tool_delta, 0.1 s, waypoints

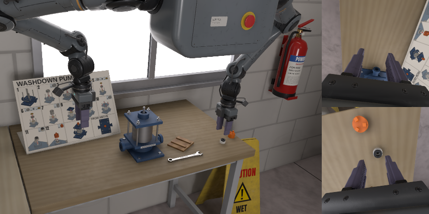R 351 723 1350, 0 100 0, 49 0 -87, 44. L -238 583 1077, 0 100 0, -48 0 88, 50. Base. Camera 1570, 4 42 91, 100 -9 0

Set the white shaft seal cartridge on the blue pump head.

R506501508500500501500 L500500500500500502500 B500500500
